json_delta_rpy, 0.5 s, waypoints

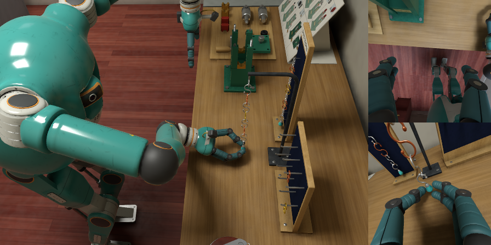R 589 -59 37, 94 4 -35, -7 -95 -30, 11, tips 0 -16 145, 12 13 147, -12 11 146. L 434 200 229, 0 0 -100, 0 -100 0, 126, tips 0 75 145, 12 -74 147, -12 -74 147. Base. Camera 514 -759 940, -9 66 -74, 100 7 -6

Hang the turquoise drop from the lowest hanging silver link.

{"right": {"position": {"x": 0.0, "y": 0.0, "z": 0.1}, "grip": 0.15, "thumb": {"thumb_x": 0.0, "thumb_y": -2.0, "thumb_z": 0.0}, "index": {"index_x": 0.0, "index_y": 4.9, "index_z": 0.0}, "middle": {"middle_x": 0.0, "middle_y": 5.7, "middle_z": 0.0}}, "base": {"forward": 0.2, "left": -0.1, "turn_left": 0.0}}
